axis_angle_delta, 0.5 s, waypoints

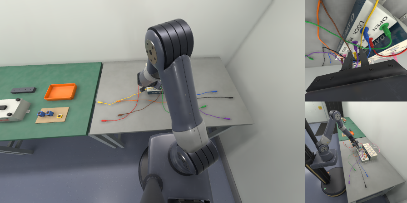R 519 114 99, 49 -44 -75, 68 74 0, 23. Base. Camera 8 156 740, 50 1 -87, 3 -100 0

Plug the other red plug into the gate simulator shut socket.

position: -5.0 6.2 1.3; rotation: 0.65 0.61 -0.46 18.2
base: 0.0 0.0 0.0
